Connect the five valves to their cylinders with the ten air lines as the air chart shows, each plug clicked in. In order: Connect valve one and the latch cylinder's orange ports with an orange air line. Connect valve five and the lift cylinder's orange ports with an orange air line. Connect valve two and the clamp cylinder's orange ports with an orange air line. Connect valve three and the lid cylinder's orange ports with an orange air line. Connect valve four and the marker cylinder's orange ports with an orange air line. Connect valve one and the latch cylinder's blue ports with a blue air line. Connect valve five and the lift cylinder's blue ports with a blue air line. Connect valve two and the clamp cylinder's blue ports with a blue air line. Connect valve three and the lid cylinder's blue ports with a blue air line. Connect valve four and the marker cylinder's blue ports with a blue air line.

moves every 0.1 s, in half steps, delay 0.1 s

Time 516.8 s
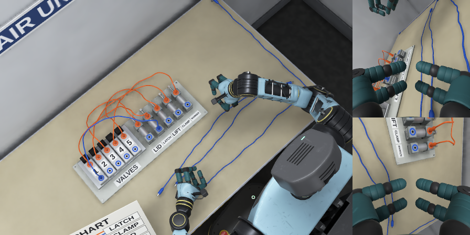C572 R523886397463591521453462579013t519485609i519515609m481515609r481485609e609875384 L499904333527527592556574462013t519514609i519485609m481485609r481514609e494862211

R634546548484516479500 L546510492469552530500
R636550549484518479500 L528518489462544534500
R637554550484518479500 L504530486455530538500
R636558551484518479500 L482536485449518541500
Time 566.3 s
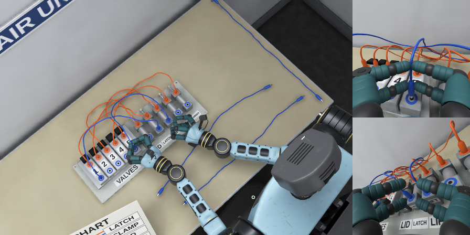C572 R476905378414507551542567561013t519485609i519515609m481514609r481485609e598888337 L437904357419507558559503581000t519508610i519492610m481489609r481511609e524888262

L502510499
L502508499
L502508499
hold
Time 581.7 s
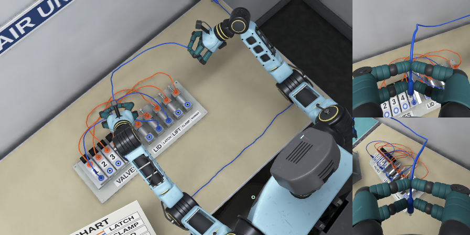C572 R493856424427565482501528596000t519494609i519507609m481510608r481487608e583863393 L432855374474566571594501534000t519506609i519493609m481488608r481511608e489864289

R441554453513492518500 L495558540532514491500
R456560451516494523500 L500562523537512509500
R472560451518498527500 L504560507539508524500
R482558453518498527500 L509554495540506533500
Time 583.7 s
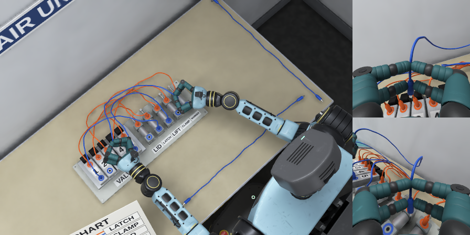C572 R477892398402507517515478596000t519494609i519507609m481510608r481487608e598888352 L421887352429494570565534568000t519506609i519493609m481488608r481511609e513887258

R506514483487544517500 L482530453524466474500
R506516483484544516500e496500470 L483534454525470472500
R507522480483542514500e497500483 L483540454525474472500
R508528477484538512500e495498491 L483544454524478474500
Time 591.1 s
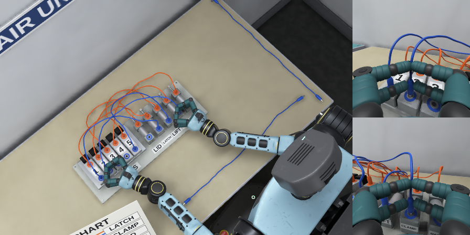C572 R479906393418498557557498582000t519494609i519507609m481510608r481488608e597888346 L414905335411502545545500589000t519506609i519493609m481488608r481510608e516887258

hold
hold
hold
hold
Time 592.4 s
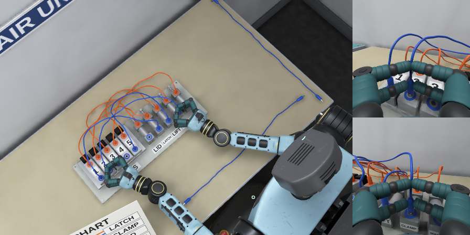C572 R479906393418498557557498582000t519494609i519507609m481510608r481488608e597888346 L414905335411502545545500589000t519506609i519493609m481488608r481510608e516887257

hold
L502500499
hold
hold
L499500498
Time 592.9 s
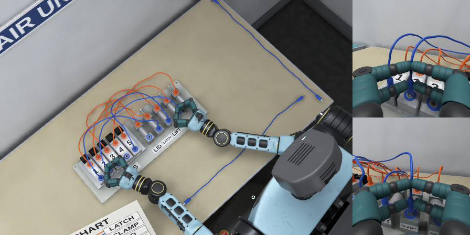C572 R479906393418498557557498582000t519494609i519507609m481510608r481488608e597888346 L414905335411502545545500589000t519506609i519493609m481488608r481510608e516887257

hold
hold
hold
hold
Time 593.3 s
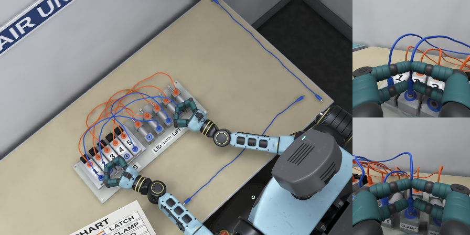C572 R479906393418498557557498582000t519494609i519507609m481510608r481488608e597888346 L414905335411502545545500589000t519506609i519493609m481488608r481510608e516887257

L502502499
hold
hold
hold
L500502500
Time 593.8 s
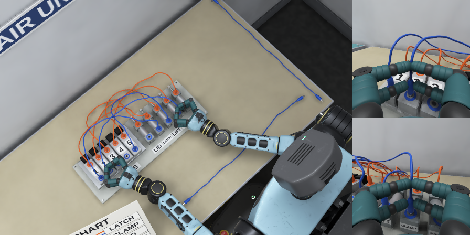C572 R479906393418498557557498582000t519494609i519507609m481510608r481488608e597888346 L414905335411502545545500589000t519506609i519493609m481488608r481510608e516887257

L500504500
hold
L500506500
hold
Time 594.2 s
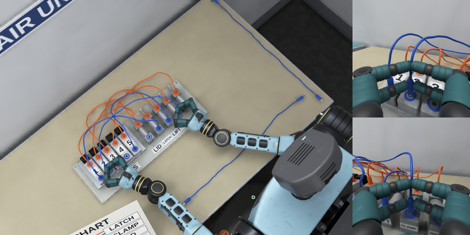C572 R479906393418498557557498582000t519494609i519507609m481510608r481488608e597888346 L414905335411502545545500589000t519506609i519493609m481488608r481510608e515887257

hold
hold
hold
L502504499
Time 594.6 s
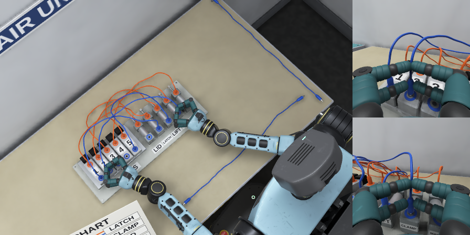C572 R479906393418498557557498582000t519494609i519507609m481510608r481488608e597888346 L414906335411502545545500589000t519506609i519493609m481488608r481510608e515887257

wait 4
Re504500519
Re506500531
Rt500502498i500497497m500498498r500503498 L502504499t500498498i500503497m500503498r500498498
Rt500496499i500502499m500501500r500501500 Lt500504499i500497499m500500499r500501499
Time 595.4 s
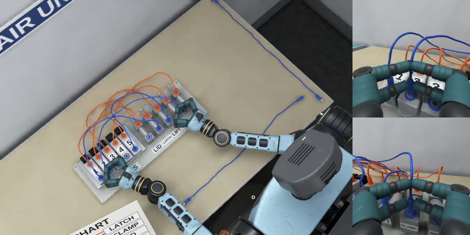C572 R479906393418498557557499582000t519494609i519507609m481510608r481488608e597888348 L414906335411502545545500589000t519506609i519493609m481488608r481510608e515887257

R500502500499500498500t500492500i500507500m500504501r500498501 L501504497499500498500t500508500i500493500m500497501r500504501
R500502500495500496500t500492500i500508500m500504501r500497501 L499502498497500495500t500508500i500492500r500504501
R498500501491500489500m500504501 L498498501494498490500i500494501m500497501r500504501
R497498502486500483500i500503500m500502500e487500445 L497496502491498484500r500503501e547498561
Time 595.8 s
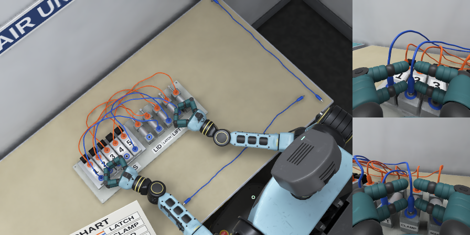C572 R479906393418499557557498582009t519487609i519512609m481513609r481486609e598888350 L413907335411503545545500589009t519513609i519488609m481486609r481513609e516887258

R497498502484500479500 L496492500492498482500
R497498502484500479500 L497492502492500482500r500501500e525494543
R496498500488500486500e483496466 Lr500499500e512496525
R497496499493500492500 L502498503496502493500r500499500e506496515
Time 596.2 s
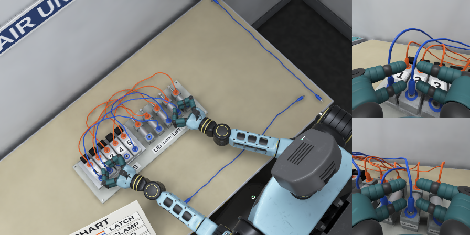C572 R478907393418511557557500582014t519485609i519515609m481515609r481485609e596888341 L412907335411512544544500590014t519515609i519485609m481485609r481516609e522887266

Le501498506
L503498501
hold
hold
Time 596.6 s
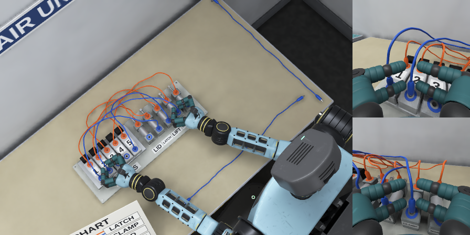C572 R478907394419517556557500582014t519485609i519515609m481515609r481485609e595887339 L412907336412517544545500589014t519515609i519485609m481485609r481515609e523887267

hold
Rt500505500i500495500m500495500r500505500 L500498500t500495500i500505500m500505500r500495500
R501498502
Rt500505500i500495500m500495500r500505500 Lt500495500i500505500m500505500r500495500
Rt500505500i500495500m500501500r500499500 Lt500495501i500505500m500499500r500500499
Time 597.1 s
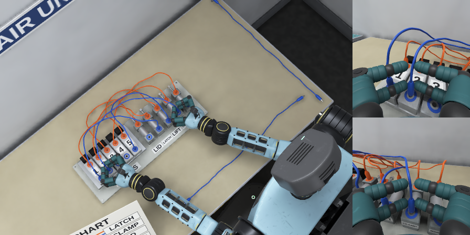C572 R478907394419517556557500582006t519489609i519511609m481512609r481488609e595887339 L412906336412517544545500589006t519511609i519489609m481487610r481512610e523887267

Rt500505500i500495500r500499499 Lt500495500i500505500m500499499r500501499
Rt500505500i500495500 Lt500495500i500505500
R502498499t500505500i500495500 Lt500494499i500506499
Rt500505500i500495500 L503498498t500497498i500504497m500504498r500495498
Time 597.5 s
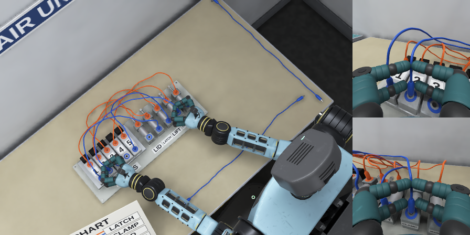C572 R478907394419517556557500582000t519494610i519508610m481514609r481487609e594887339 L412906336412517544545500589000t519508611i519492611m481486609r481513609e523887267

R503500498t500506499i500494499 Lt500495495i500508493m500509495r500491495
R503500498t500503498i500496497m500497499r500503499 Lt500492493i500512490m500512493r500488493
Rt500505495i500492493m500492496r500507497 L503500498r500490493
Rt500508492i500488489m500489493r500510494 Lt500493494m500510494
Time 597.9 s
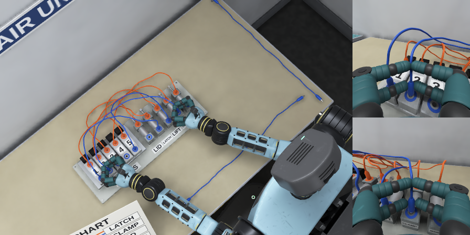C572 R478907394419517556557500582000t519495611i519508612m481513609r481488609e595887339 L412906336412517544545500589000t519507610i519492610m481489608r481511609e523887267

Ri500487490m500490493r500510494
Rr500509494
hold
hold
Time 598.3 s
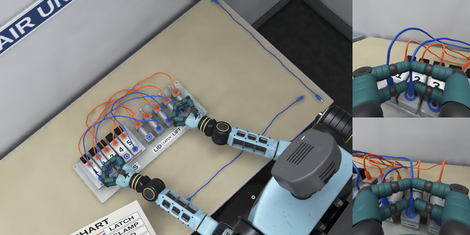C572 R478907394419517556557500582000t519495610i519507611m481511609r481489608e595887339 L412906336412517544545500589000t519506609i519493609m481489609r481511609e523887267

Rt500506494i500490491m500492494r500507495 Lt500490492i500515488m500514489r500485489
Rt500500497i500497495m500497497r500503498 L502498499t500487488i500519481m500519482r500481482
Rt500492499i500505498m500502500r500498500 Li500519481r500481482
Rt500490500i500508499m500504501r500496501
Rt500491500i500508500r500496501
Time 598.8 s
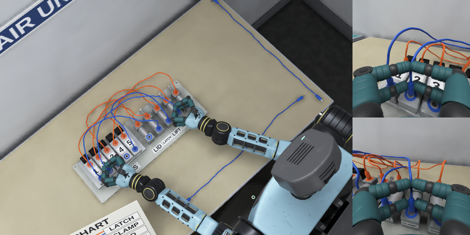C572 R478907394419517556557500582001t519491609i519509609m481513609r481488608e595887339 L412907336412517544545500589000t519506608i519494608m481489608r481510608e523887267

R502498499t500496500m500503500r500496501
Ri500502500m500501500r500498500
hold
Rr500501500
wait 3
R500498500 L502500499
L502504499
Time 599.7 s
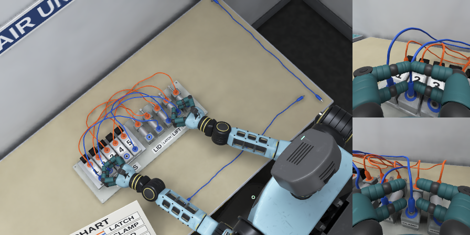C572 R478907394419517556557500582014t519485609i519515609m481515609r481485609e595887339 L412906336412517544545500589000t519506608i519494608m481489608r481510608e523887267

L502510499
L502514499
L502518499
R498500501 L502522499
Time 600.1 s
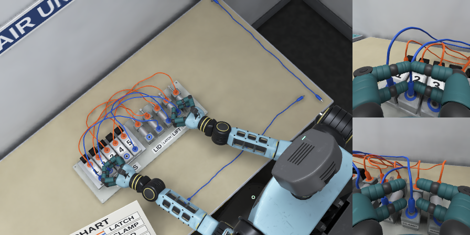C572 R478906394419517556557500582014t519485609i519515609m481515609r481485609e594887339 L412907336412517544545500589000t519506608i519494608m481489608r481510608e523886268

L501522497
L499518498
L501512497m500519483
L501508497
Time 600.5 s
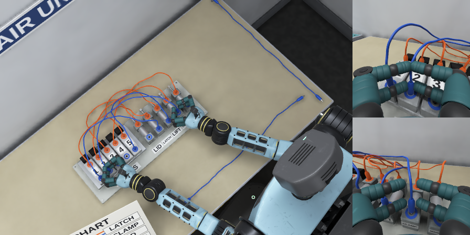C572 R478906394419517556557500582014t519485609i519515609m481515609r481485609e594887339 L412908336412517544545500589000t519506608i519494608m481489608r481510608e523886270

L502506499
hold
hold
hold
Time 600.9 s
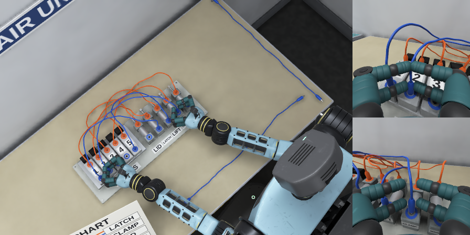C572 R478906394419517556557500582014t519485609i519515609m481515609r481485609e594887339 L412908336412517544545500589000t519506608i519494608m481489608r481510608e523886269

hold
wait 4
R499502503t500505500i500495500m500495500r500505500 L502504499
R498502504
Rt500505500i500495500m500495500r500505500 L502502499
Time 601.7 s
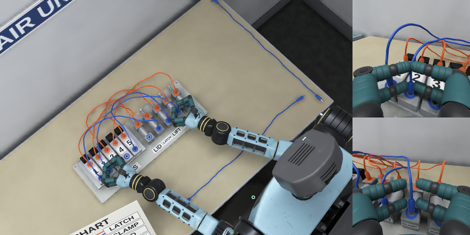C572 R478906394419517556557500582010t519487609i519513609m481513609r481487609e594887339 L412908336412517544545500589000t519506608i519494608m481489608r481510608e523886269

Rt500505500i500495500m500500499r500500499 L502500499
Rt500505500i500495500m500501499r500499499
Rt500505500i500495500 L502498499
Rt500501499i500498499m500497498r500503498
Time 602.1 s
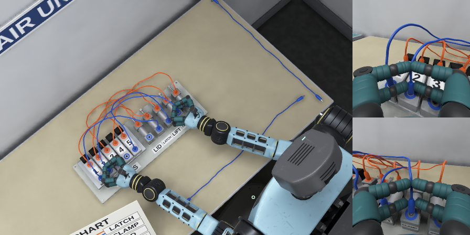C572 R477907394419517556557500582000t519493609i519508609m481513609r481487609e594887339 L412908336412517544545500589000t519506608i519494608m481489608r481510608e523886268

Rt500506495i500491492m500488493r500512493
R502498499t500510490i500484485m500481486r500519486 L502498499
Rt500512488i500482481m500479482r500521482 L502498499500500500500
Ri500483483
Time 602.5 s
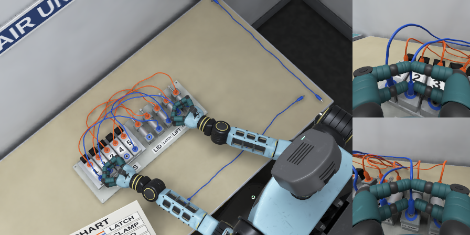C572 R477907394419517556557500582000t519494608i519506608m481511608r481489608e594887339 L412908336412517544545500589000t519506608i519494608m481489608r481510608e523886268

Rt500511490i500483484m500481483
hold
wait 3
R503498498
R505496497
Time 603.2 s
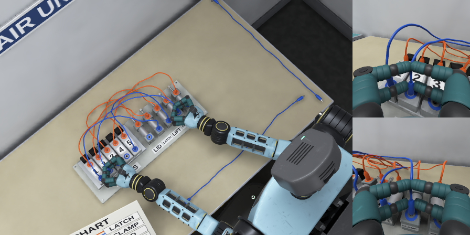C572 R477907394419517556557500582000t519495607i519506607m481510608r481490608e594887339 L412908335412518544545500589000t519506608i519494608m481489608r481510608e523887268

hold
hold
hold
hold
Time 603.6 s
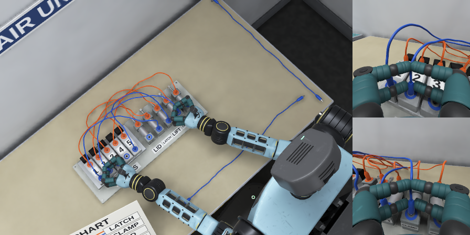C572 R477906394419517556557500582000t519495607i519506607m481510608r481489608e594887339 L412908335412518544545500589000t519506608i519494608m481489608r481510608e523887268

R503500498
R504504495
R504506495
R503510498
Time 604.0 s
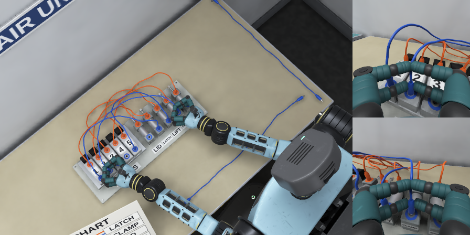C572 R477906394419517556557500582000t519495607i519506607m481511608r481490608e594887339 L412908335412517544545500589000t519506608i519494608m481489608r481510608e523886268

R502516499
R502522499 L502498499
R502522499
R503524498e493498488
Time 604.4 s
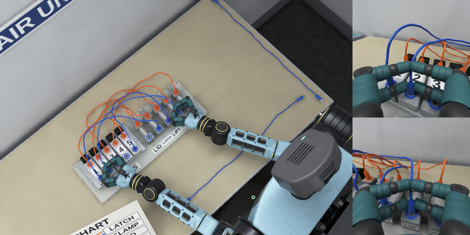C572 R477907394419517556557500582000t519495607i519506607m481511608r481490608e593887338 L412908335412517544545500589000t519506608i519494608m481489608r481510608e523886268

Re494500490
hold
R504508500
R504504500
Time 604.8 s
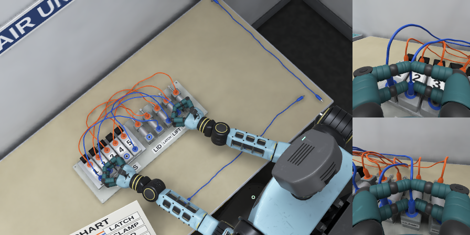C572 R477909394419517556557500582000t519495608i519506607m481511608r481491608e593887337 L412908335412517544545500589000t519506608i519494608m481489608r481510608e523886268

hold
hold
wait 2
R505502497
R505500497
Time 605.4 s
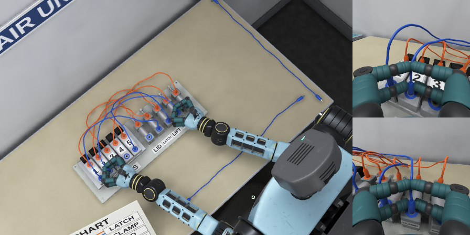C572 R477909394419517556557500582000t519495608i519506608m481511608r481491608e593887337 L412908335412517544545500589000t519506608i519494608m481489608r481510608e523887268

R505498497
R506496499
hold
hold
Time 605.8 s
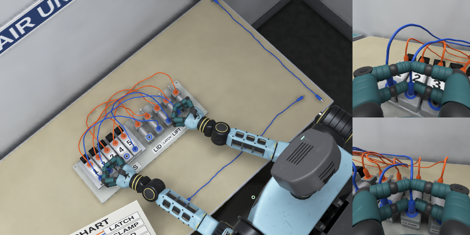C572 R477909394419518556557500582000t519495608i519506607m481511608r481490608e593887337 L412908335412517544545500589000t519506608i519494608m481489608r481510608e523887268

R503498498
hold
R503498498
hold
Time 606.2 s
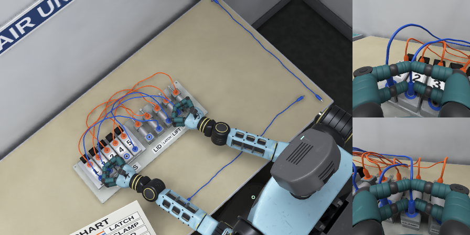C572 R477909394419517556557500582000t519495608i519506607m481510609r481490608e593887337 L412908335412518544545500589000t519506608i519494608m481489608r481510608e523887268

Rt500510492i500485486m500482485r500517485 Lt500489490i500517484m500517485r500483485
Rt500503496i500493493m500490492r500509492 Lt500497495i500508492m500510492r500491492
Rt500494501i500504500m500500499r500499499 Lt500505499i500496499m500500499r500501499
Rt500491501i500509501m500504500r500495500 Lt500508501i500492501m500497501r500504501
Rt500491502i500510502m500504500r500496500 Lt500508502i500491502m500496501r500504501
Ri500506502m500503500r500497500 Li500491502r500503501
